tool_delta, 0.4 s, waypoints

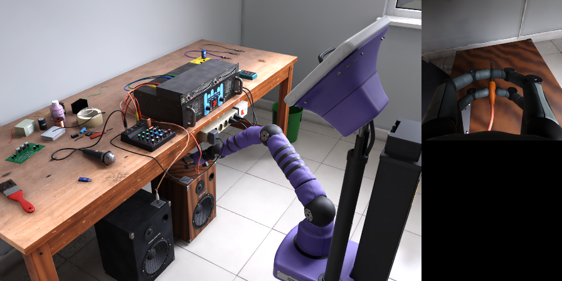R -140 1166 1747, -69 56 46, 61 11 79, 0, tips 18 -8 130, 18 5 130, -18 13 130, -18 -13 130. Camera 1613, -1 51 86, 100 1 0

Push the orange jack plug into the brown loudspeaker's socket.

R503483477508498580500t500501499i500496498m500497498r500503498
